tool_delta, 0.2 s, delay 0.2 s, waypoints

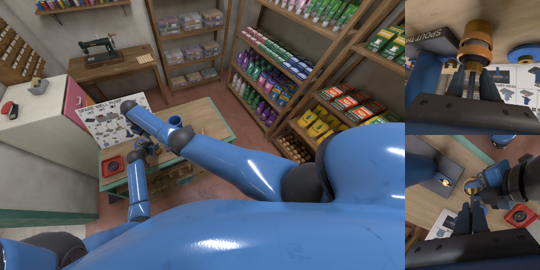R -320 668 414, 0 100 0, -39 0 -92, 9. L -320 789 416, 8 71 70, -99 0 11, 30. Base. Camera 901, 0 85 53, 100 0 0

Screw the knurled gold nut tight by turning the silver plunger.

R499501499500500404495 L501500498500500500470 B500499500
